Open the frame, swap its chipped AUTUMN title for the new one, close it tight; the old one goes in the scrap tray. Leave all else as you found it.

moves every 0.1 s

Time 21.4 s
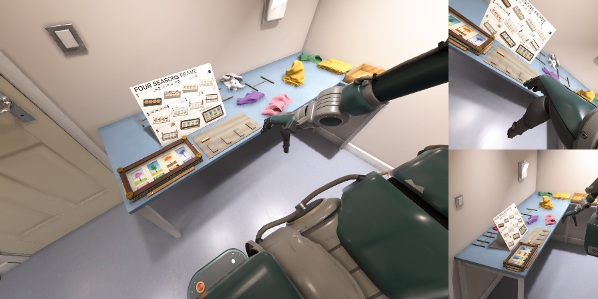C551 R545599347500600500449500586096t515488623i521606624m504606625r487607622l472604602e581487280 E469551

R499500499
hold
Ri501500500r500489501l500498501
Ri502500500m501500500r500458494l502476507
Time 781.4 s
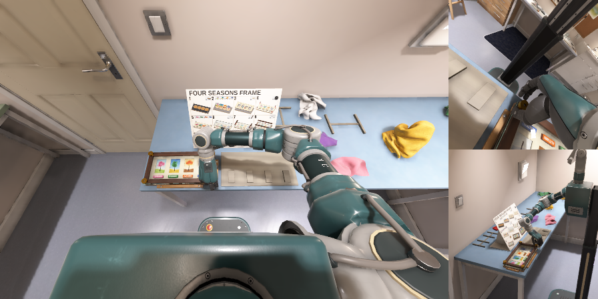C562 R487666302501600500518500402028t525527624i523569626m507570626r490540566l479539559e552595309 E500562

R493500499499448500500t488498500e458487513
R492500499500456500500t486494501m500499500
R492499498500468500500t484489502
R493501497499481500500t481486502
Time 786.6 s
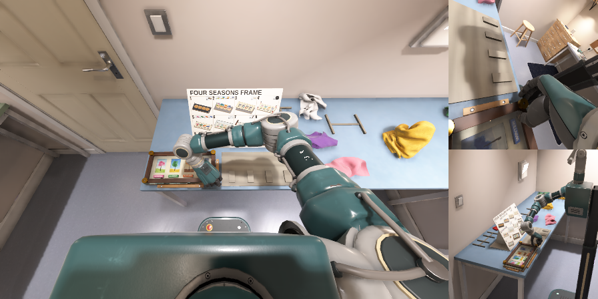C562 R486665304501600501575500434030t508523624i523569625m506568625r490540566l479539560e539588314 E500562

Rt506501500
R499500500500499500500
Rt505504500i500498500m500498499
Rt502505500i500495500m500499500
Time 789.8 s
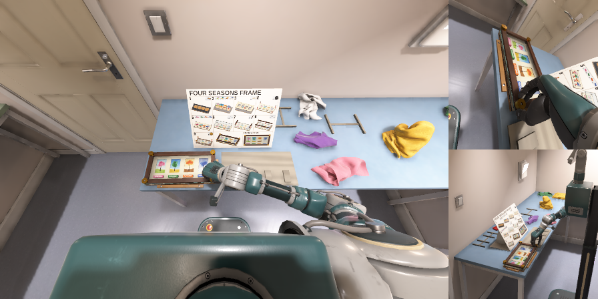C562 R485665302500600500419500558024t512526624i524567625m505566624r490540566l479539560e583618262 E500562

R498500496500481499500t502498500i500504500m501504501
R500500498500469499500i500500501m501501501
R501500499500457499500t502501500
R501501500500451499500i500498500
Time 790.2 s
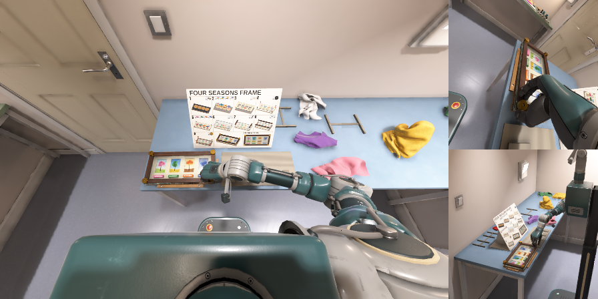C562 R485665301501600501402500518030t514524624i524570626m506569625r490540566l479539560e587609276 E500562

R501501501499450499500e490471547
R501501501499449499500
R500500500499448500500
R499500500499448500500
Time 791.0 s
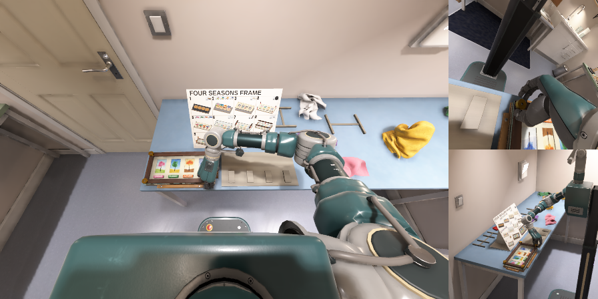C562 R486665302499600501478501402029t516525624i524569625m507569626r490540566l479539560e562596305 E500562

R497501500500449498500
R498501500500449498500
R498501500500449499500t498499501e459488512
R497501500500455499500
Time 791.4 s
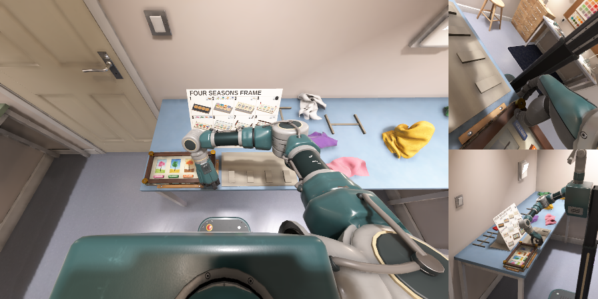C562 R485665302500600500543500410028t517526624i524569625m507569626r490540566l479539560e544592311 E500562

R497501499500467499500t497498501
R499500499500481499500t499500500
R500500499501492499500
Rt501500499
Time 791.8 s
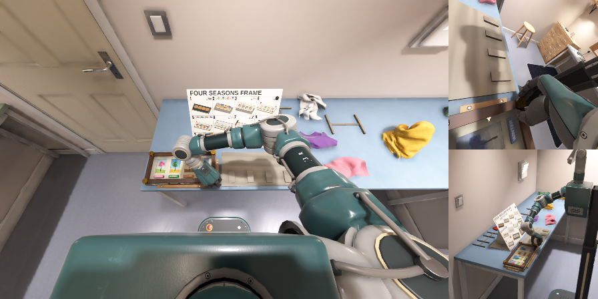C562 R485665303500600500576500435029t514525625i524569625m507569626r490540566l479539560e538590313 E500562

R499499499500500500500
hold
R499500499
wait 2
R500500500
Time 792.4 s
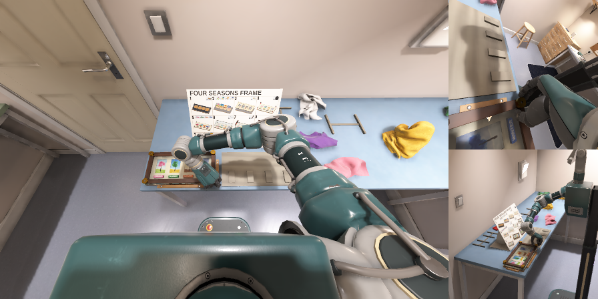C562 R485665303500600500577500436029t515524624i524569625m507569626r490540566l479539560e538590313 E500562

hold
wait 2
Rt500504500i500495500m499494499
R499500499500501500500
R500500499500504500500i500495500m500494500
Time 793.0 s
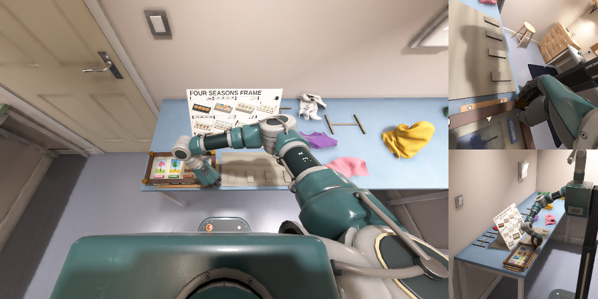C562 R485665303500600500576500435023t515527624i524565626m506565625r490540566l479539560e538590313 E500562

R500500499500508500500t500503501i500499500m501500500
R499500499500517500500t500503501m500501500
R500500500500529500500t500501500i500498500m500497499
R501500499500540500500t501508497i499493498m499492497r500500499l500501499e528507495
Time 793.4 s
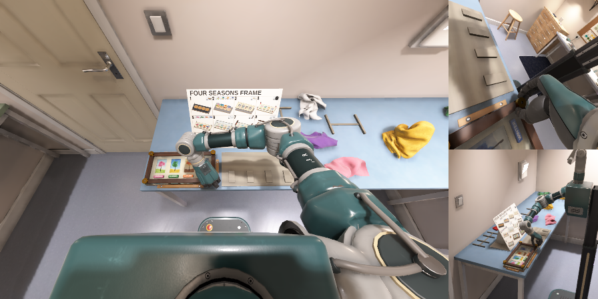C562 R485665303500600500557500418020t515530625i524565626m507566626r490540566l479539560e543592311 E500562

R501500498500548501500t502515494i498490497m499489496r500500497l501500497
R501500498500552501500t504518494i498490497m499489496l501501497
R502499499500553500500t507521493i498489496m500490496r500500497
R503499498500553500500t511518495i498488496r500500497l501500498e547507480
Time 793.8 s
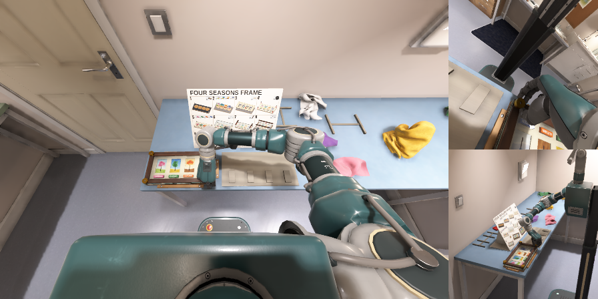C562 R485665302500600500495500400012t506533622i524562625m506559624r490540563l479540557e560596306 E500562

R503499498501553500500t515516496i498488496m500491496l500500498
R502499498500553500500t514515496i498491497m499489496r500500497l500500498
R501500498500553501500t515512497i499495499m498489496r500500497l500500498
R499500498501552501500t516510498i500499500m497489496l500501498
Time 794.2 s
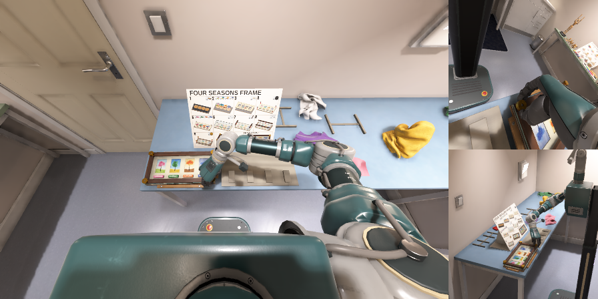C562 R486665301501600499420500440017t505530623i523557624m509567627r490540559l479540554e578599295 E500562

R497500500502551501500t510507499m497490497r500501498l500501498
R496500503502551501500t501500501i501506502m498494498r500500506l500499505
R497500507502550500500m498494498r500500506l500499505
R498499510502543500500m497494498l500499504
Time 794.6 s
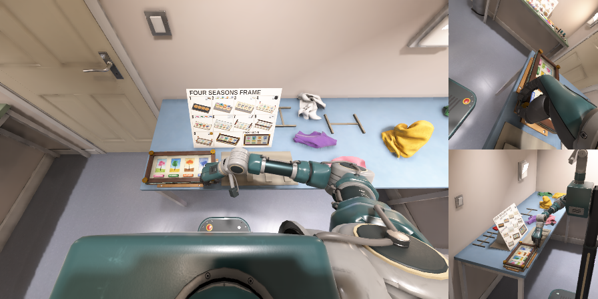C561 R485665300500600498400500500014t516534623i523560625m510566627r491540561l479539555e587606281 E500562

R499499512503524500500m496494498r500500502l500500502
R499501502500500500500m495494497r500500502l500500502
hold
Rm498499500
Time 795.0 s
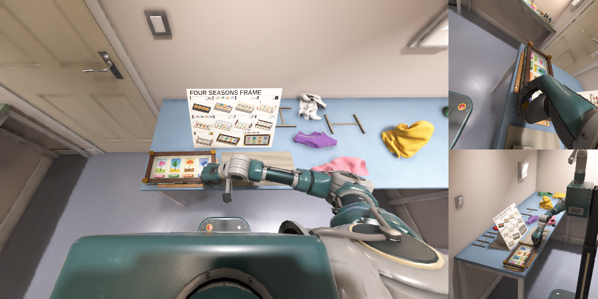C562 R484666298499600496403500523015t515531625i524562626m506561624r491540565l478539559e587608276 E500562

hold
Rm499500501
hold
hold
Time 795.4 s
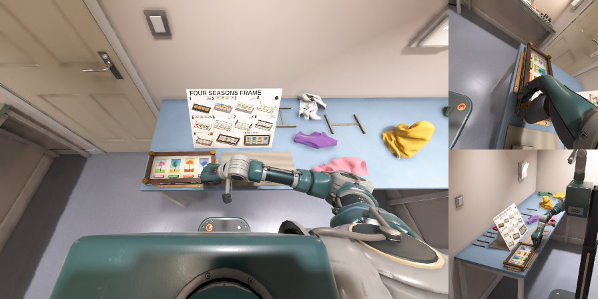C562 R484665298499600497403500523016t515531625i524562626m505561625r490540566l478539559e587609276 E500562

R501501503501499499500t500495500i500506500m500506500
R503501508503497499500t500494500i500507500m500509500
R503501508504489499500m500509500
R501500503502479499500
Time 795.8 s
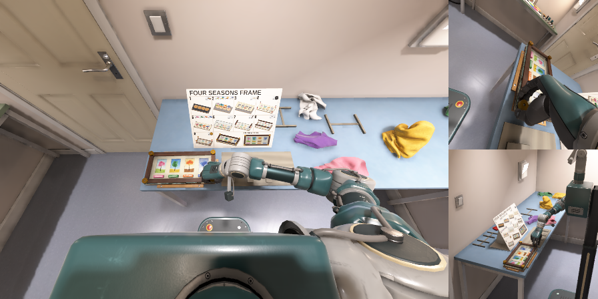C562 R485665301500600500401500516028t515526625i524568626m505569625r490540566l478539559e587607278 E500562

R500500501501468499500m501504501
R500501500500457499500e487479536
R500501500500451499500m501502501
R499501499500449499500m501501501
